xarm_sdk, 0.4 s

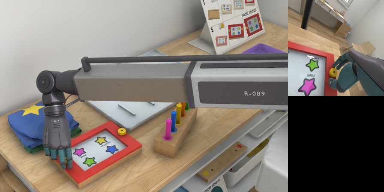R 614 392 54, -1 0 -100, -86 52 0, 36, tips 15 22 122, 24 74 123, 6 73 123, -9 32 78, -18 32 70. Base. Camera -115 811 842, 58 -59 -56, -70 -72 3
arm.set_servo_cartesian([614.0, 391.9, 54.1, 179.8, -0.4, -121.0])
arm.set_gripper_position(329)
arm.move_thumb(15.2, 22.4, 122.2)
arm.move_index(24.2, 73.6, 123.0)
arm.move_middle(6.1, 73.4, 123.3)
arm.move_ring(-8.5, 31.6, 78.5)
arm.move_little(-18.3, 32.2, 70.4)
base.move(0.0, 0.0, 0.0)

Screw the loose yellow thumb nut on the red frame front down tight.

arm.set_servo_cartesian([612.1, 389.9, 52.3, 179.5, -0.4, -120.9])
arm.set_gripper_position(157)
arm.move_thumb(15.2, 31.2, 122.2)
arm.move_index(23.7, 63.7, 123.0)
arm.move_middle(6.1, 64.4, 123.3)
arm.move_ring(-8.5, 31.6, 78.1)
arm.move_little(-18.1, 32.3, 70.8)
